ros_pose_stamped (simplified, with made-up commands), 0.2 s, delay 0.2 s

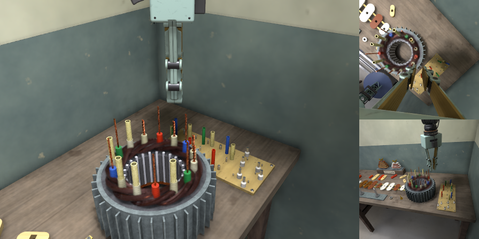R 861 -158 259, 1 0 -100, 58 -82 0, 21. Camera 467 335 565, 52 -67 -52, -79 -61 -1
pose: {position: {x: 0.8609, y: -0.1579, z: 0.2587}, orientation: {x: -0.953, y: -0.302, z: -0.004, w: 0.001}}
gripper: {position: 0.0213}

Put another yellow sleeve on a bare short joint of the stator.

pose: {position: {x: 0.8291, y: -0.2103, z: 0.2258}, orientation: {x: -0.987, y: -0.163, z: 0.001, w: 0.000}}
